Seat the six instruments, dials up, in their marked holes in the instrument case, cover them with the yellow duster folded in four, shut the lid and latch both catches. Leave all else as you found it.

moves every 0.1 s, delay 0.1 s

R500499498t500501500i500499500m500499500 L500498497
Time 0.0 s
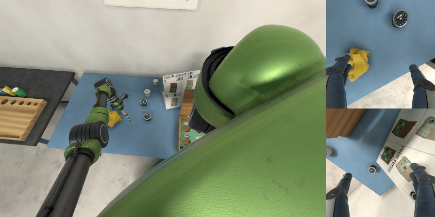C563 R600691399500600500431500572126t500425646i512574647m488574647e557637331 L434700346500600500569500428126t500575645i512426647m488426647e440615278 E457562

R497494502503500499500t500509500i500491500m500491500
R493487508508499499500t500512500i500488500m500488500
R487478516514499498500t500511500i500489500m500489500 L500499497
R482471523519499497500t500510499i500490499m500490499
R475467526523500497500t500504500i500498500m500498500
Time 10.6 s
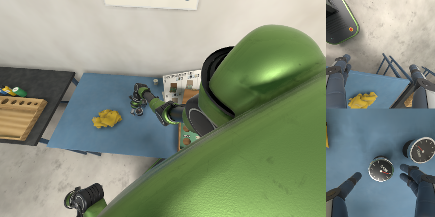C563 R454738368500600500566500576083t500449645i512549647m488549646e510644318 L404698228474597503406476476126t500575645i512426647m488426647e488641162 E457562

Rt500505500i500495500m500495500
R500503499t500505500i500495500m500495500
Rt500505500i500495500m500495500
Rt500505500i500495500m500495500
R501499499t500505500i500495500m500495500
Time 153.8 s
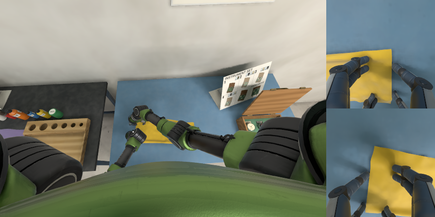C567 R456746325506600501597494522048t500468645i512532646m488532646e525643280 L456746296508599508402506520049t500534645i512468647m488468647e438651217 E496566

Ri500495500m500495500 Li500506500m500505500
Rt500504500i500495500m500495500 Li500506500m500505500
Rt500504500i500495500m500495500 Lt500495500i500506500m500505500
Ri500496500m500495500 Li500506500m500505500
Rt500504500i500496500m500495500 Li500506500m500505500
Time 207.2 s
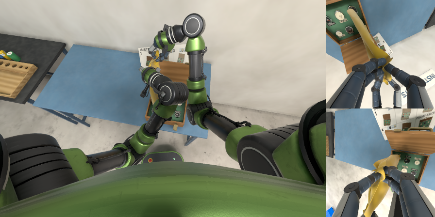C567 R496621372464591519593535508000t500493644i512506647m488506647e546637303 L490622343485575565420452537000t500516642i512504645m488504644e469651260 E496566

R494506500 L494505500487506503500
R492508500 L492506501485507503500
R490510500 L490509502488506503500
R490511501499500498500 L490511501492504502500
R494515500497501494500 L495516500496502499500
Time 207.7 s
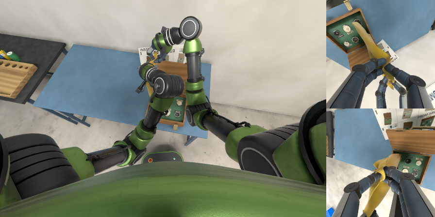C567 R493625372465592518594534508000t500493644i512506647m488506647e545638302 L487625344487584552426457551000t500516642i512504645m488504644e469650263 E496566

R500519499495502490500 L501520498499501496500
R508521497494503490500 L508522496499503490500
R515521495495505493500 L513521495499505484500
R521520494497506497500 L518519495498506479500
R525519494499507499500 L523519494498506478500
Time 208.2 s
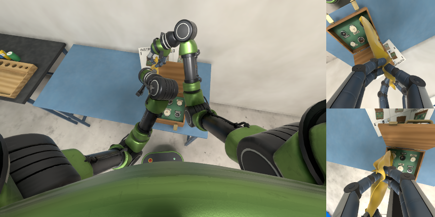C567 R496633372475596513597525502000t500493644i512506647m488506647e545639300 L491634343502586550423469556000t500516642i512504645m488504644e464652259 E496566

R532521493500506499500 L530521492497505479500
R538524491501505499500 L537524491497505482500t500483493
R544527490501504499500 L542527491495504485500
R546529490501502499500 L544529491494504488500
R545532491502501498500 L544532491491504489500
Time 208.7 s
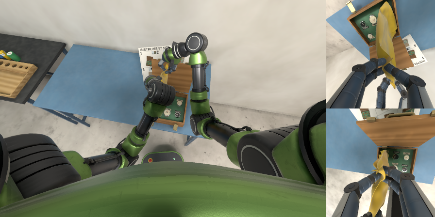C567 R510643369477596515597524495000t500493644i512506647m488506647e551644293 L504643341525585546422490561000t500516642i512504645m488504644e461653255 E496566

R544535491 L543534492488505489500
R541537491 L540536493485505488500
R539538491501501498500 L537537494482506487500
R537539492500501498500 L536538494480506488500
R537540492498502497500 L536539494479506490500
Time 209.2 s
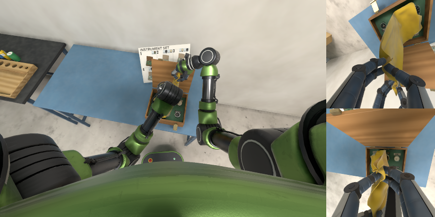C567 R529659366479596517597522495000t500493644i512506647m488506647e558650279 L523659338543587524427518566000t500516642i512504645m488504644e463653257 E496566

R537540493496503497500 L536540494478506493500
R538540493494505497500 L537540495477506496500
R538539493492506496500 L537539495477506498500m500514492
R536538493491506496500 L536537494477506500500
R530532494492505496500 L531532495480505501500t500483493
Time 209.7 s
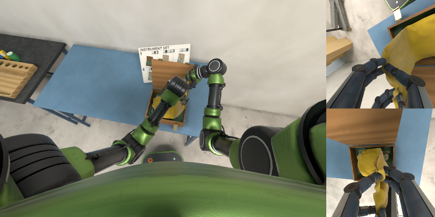C567 R545676364484598510598517487000t500493644i512506647m488506647e561652274 L539676335549587491434544562000t500516642i512503645m488504644e470649267 E496566

R524525495493504497500 L524525495484504501500
R514515496496503498500 L514516496490503501500
R507507498498502499500 L506508497
hold
hold
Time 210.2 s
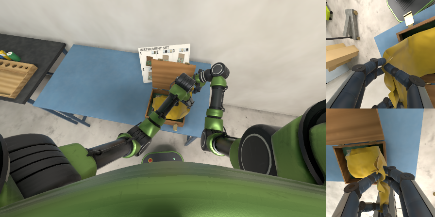C567 R551683362487599504597514482000t500493644i512506647m488506647e562652274 L545683334547585477436551557000t500516642i512503645m488504644e475646272 E496566

hold
hold
hold
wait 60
R489506501500498502500 L489506500501498502500
R479514503501495505500 L478514503502495505500
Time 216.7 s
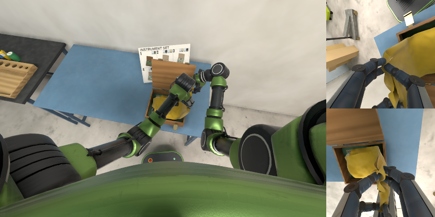C567 R551683362487599504597514482000t500493644i512506647m488506647e562652274 L545683334547585477436551557000t500516642i512503645m488504644e475646272 E496566

R465524506502492509500 L465524505504493509500
R456530508503490512500 L456530507505492513500
R452533509503489513500 L452532508507493516500
R451533509503490513500 L451532508508494518500
R452532509504492513500 L453531508508496520500
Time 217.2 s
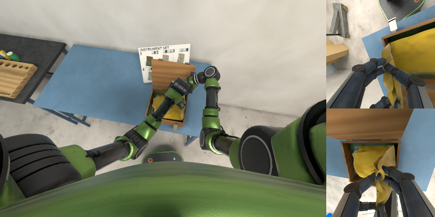C567 R536694366473596504596527495000t500493644i512506647m488506647e561651277 L530694337535593486424537554000t500516642i512503645m488504644e470649268 E496566

R453531508505494512500 L453530508508496521500
R453530508509498511500 L454530508507495520500
R453531507512503509500 L453530507506494518500
R453532506515507509500 L454531507505493514500
R455532505516509509500 L455531507504493511500
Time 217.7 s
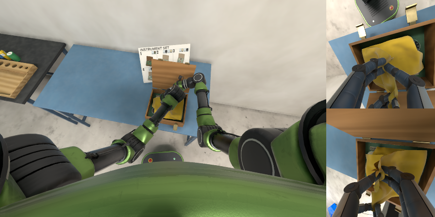C567 R516707370458590512591542503000t500493644i512506647m488506647e557651277 L511707341510599497414510550000t500516642i512503645m488504644e467650265 E496566

R462530504513508509500 L460530506502494508500
R469528504510506509500 L467528505501496506500
R475527504507504510500 L472526504
R477526504506502511500 L476525504
R481523503505501510500 L480522503
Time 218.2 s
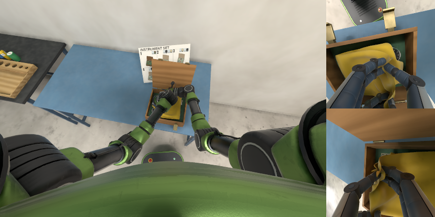C567 R502718372449582528585552502000t500493644i512506647m488506647e556651276 L497718344501600500411501545000t500516642i512503645m488504644e465651265 E496566

R485517503504500507500 L484518502
R491510501502500504500 L490511500
R495504500 L494506499
R498501499
hold
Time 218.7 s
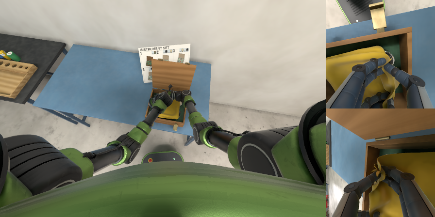C567 R497725373442575532580560504000t500493644i512506647m488506647e554649283 L491725345500600500410500545000t500516642i512503645m488504644e463651264 E496566

hold
hold
hold
L500499499
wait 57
R507491498502500502500 L506492497
R515483496505501503500 L514483496
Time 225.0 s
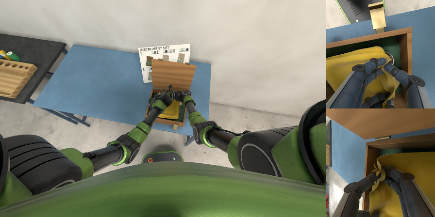C567 R496725373442575532580560504000t500493644i512506647m488506647e554649283 L491725345500600500410500545000t500516642i512503645m488504644e463651264 E496566

R524473493507502505500 L524472494
R531466491508502506500 L531465492
R536462490508502505500 L536462491500500498500
R540463490508502503500 L539463490499500496500
R542466490506503500500 L541466490497501493500
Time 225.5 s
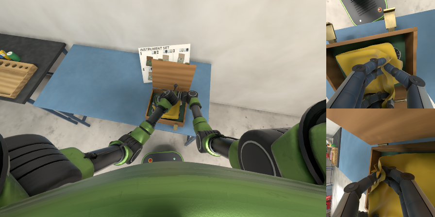C567 R507713371438568540576565508000t500493644i512506647m488506647e558653269 L502713343501600500411501545000t500516642i512503645m488504644e467650265 E496566

R544470489504504497500 L542470490496501490500
R546473489501504493500 L543474490495502486500
R547477489500505490500 L544478489494502484500
R542481490499504489500 L538483490495502485500
R534486492498504491500 L531487492496501487500
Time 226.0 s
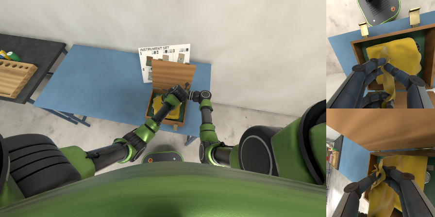C567 R526702367445570545581559507000t500493644i512506647m488506647e560655258 L520702339517598495413518546000t500516642i512503645m488504644e471649268 E496566

R522491495 L519492495497501492500
R511495497499502497500 L510495497
L503498498
hold
R499499500
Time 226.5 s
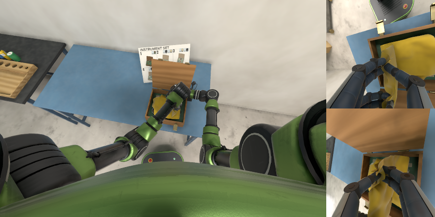C567 R534699365451574546584553504000t500493644i512506647m488506647e560655256 L527699338526596491416527546000t500516642i512503645m488504644e472648269 E496566

hold
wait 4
R491505501501500502500 L490506500501500503500
R483511503501499505500 L482512501502501506500
R473519504501499508500 L472520503504501510500
R467524506501499510500 L465525505505501513500
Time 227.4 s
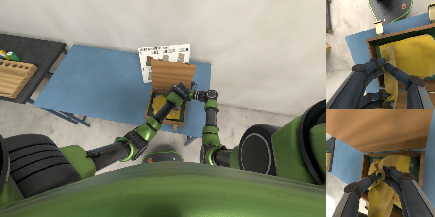C567 R531702366449573546583556504000t500493644i512506647m488506647e560655258 L524701338522597492415523547000t500516642i512503645m488504644e471649268 E496566

R463529507500500511500 L460528506505502514500
R463530507499500510500 L459529506505502514500
R466528506498500507500 L462528505504502511500
R470525505497500504500 L466527505504502509500
R474523504495500501500 L471525504503502506500
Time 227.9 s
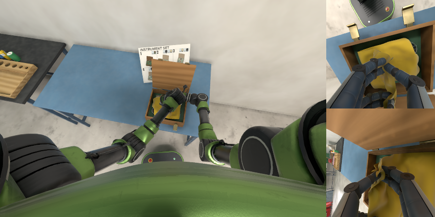C567 R518712369439566544575566504000t500493644i512506647m488506647e560654265 L510711341506600497414507550000t500516642i512503645m488504644e468650266 E496566

R476521504494500499500 L473524503502502504500
R478521503493500497500 L475523503
R479520503493500496500 L476523503501502502500
R483518503493500495500 L480519503
R486514502494500496500 L483515502
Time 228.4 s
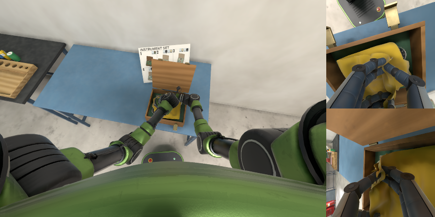C567 R508722371440570539576565499000t500493644i512506647m488506647e558652273 L500721343501600500415501552000t500516642i512503645m488504644e465651264 E496566

R492509501 L489510501
R495504500
L496502499500500500500
hold
hold
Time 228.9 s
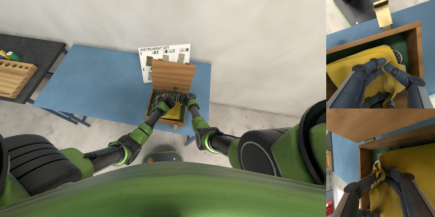C567 R504726371443574535578562496000t500493644i512506647m488506647e556651277 L496725344500600500415500553000t500516642i512503645m488504644e464651264 E496566

hold
hold
hold
R500499500 L500500499
hold
hold
R500499500
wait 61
R499500499t500522487i500480490m500480489 L499500499t500484493i500514491m500512492
R499501499t500509494i500493495m500493495 L498501499t500492498i500500497m500499498
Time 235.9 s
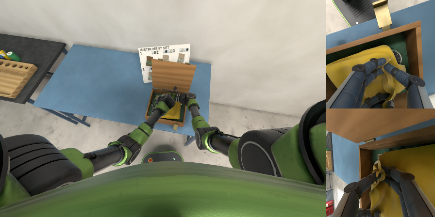C567 R504726371443574535578562496000t500493644i512506647m488506647e556651277 L496726344500600500415500553000t500516642i512503645m488504644e464651264 E496566

R498501500t500491500i500510499m500511499 L498502499t500504502i500482501m500481502
R498501500t500481501i500518500m500519500 L498502499t500511503i500473501m500472502
Rt500479502i500520501m500521500 L497501500t500514504i500473501m500472502
R497500499t500486502i500514501m500514501 L497500500t500509502i500483501m500483501
R496499499t500495500i500506500m500506500 L496499500i500493501m500493501
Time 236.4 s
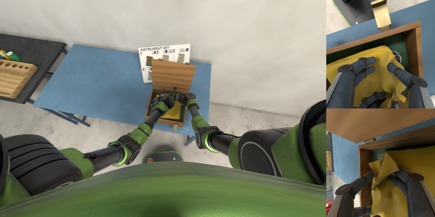C567 R504726372443574535578562496033t500474645i512524647m488525646e556651278 L495726344500600500415500553033t500526645i512476646m488476646e464651264 E496566

R495498499i500501500m500501500 L496498500m500499500
R494497500 L494497500
R492496500 L492495500
R490493501 L490493501
R488490501 L488490501
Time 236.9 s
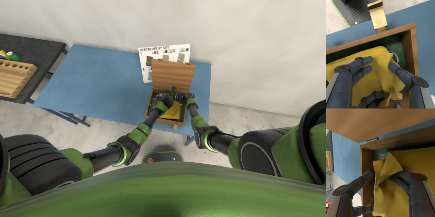C567 R502726372443574535578562496035t500474645i512525647m488526647e556651278 L493726344500600500415500553035t500527645i512474647m488475646e463651263 E496566

R486486501 L486486502
R485481501 L485482502
R486475501 L486476502
R487470502 L487470501
R490468501 L490467501
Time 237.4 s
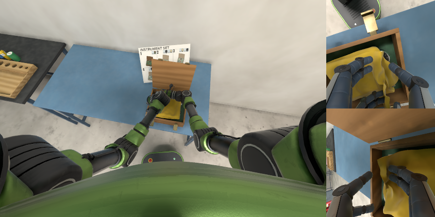C567 R496717373443574535578562496035t500474645i512525647m488526647e555652275 L487717345500600500415500553035t500527645i512475647m488475646e460652261 E496566

R492468500 L492468501
R495475500 L494476500
R496484500500500500500 L496485499
R498492499 L498493499
hold
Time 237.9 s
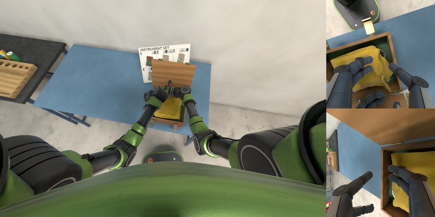C567 R493708374443574535578562495035t500474645i512525647m488526647e554652272 L484708346500600500415500553035t500527645i512475647m488475646e459653260 E496566

hold
L500499499
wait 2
R500497497505493498500t500497500i500503500m500502500 L494499489505505501500t500508500i500492499m500491500
R500495494511486496500 L488498478510511503500t500517500i500483499m500483500
R501493491518477493500m500502500 L479500462516518506500t500522500i500478500m500478500
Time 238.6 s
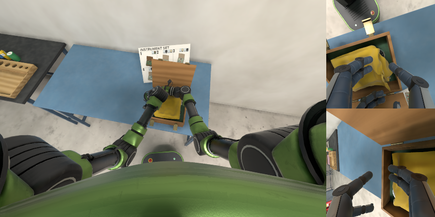C567 R493708373443574535579562497035t500473645i512526647m488526647e554652272 L484708345500600501416499554037t500528645i512474647m488473646e458653259 E496566

R501492487523470491500i500501500 L473502452520523507500
R501491486526466489500 L466508445522526508500t500509500
R501492487526464488500 L461514443523527508500
R501494489526463487500 L459521446524527508500m500499500
R502496491525463486500 L461527451524527508500
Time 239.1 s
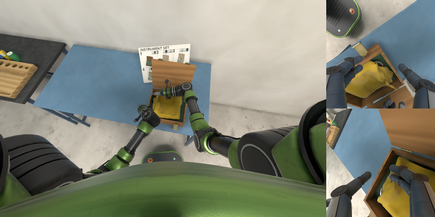C567 R494705369438571533575541552040t500471645i512528647m488528647e555651278 L471711326494595532440471575080t500549646i512452647m488452646e435652221 E496566

R502498492524465486500 L471530462523528508500
R503499493522467486500 L485531473522529509500
R504500494521468486500 L502530485520531511500
R505500495520470486500 L517528495518532512500
R505501495520470486500 L527524502517531512500
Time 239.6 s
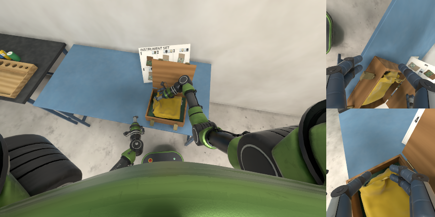C567 R495704366437573527547508588040t500471645i512528647m488528647e553649283 L463721316500581559473443578080t500549646i512452647m488452646e425645206 E496566

R506501496522469484500 L531519506515528511500
R507501496523467483500 L530515506512523509500
R509499496525466482500 L521508505507516506500
R511497497525466481500 L512504502
R513495497525466481500
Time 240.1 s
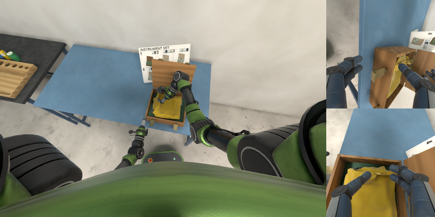C567 R498705364443578524497468595040t500471645i512528647m488528647e550648284 L473729318513569571511427568080t500549646i512452647m488452646e430648210 E496566

R515492498525466480500 L502499499501501500500
R518487498524466480500
R521481499524466479500
R525475500523466479500
R527468501521465478500
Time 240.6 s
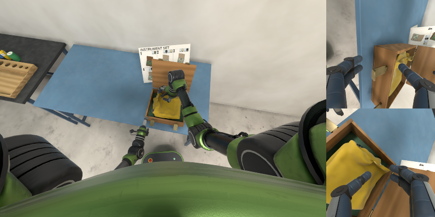C567 R505701364453584527444447564040t500471645i512528647m488528647e549650278 L474729318514568572513427567080t500549646i512452647m488452646e430648210 E496566

R530460502520464478500
R532453503518463478500
R534447504516463478500
R535443506514462477500
R535441510513462477500
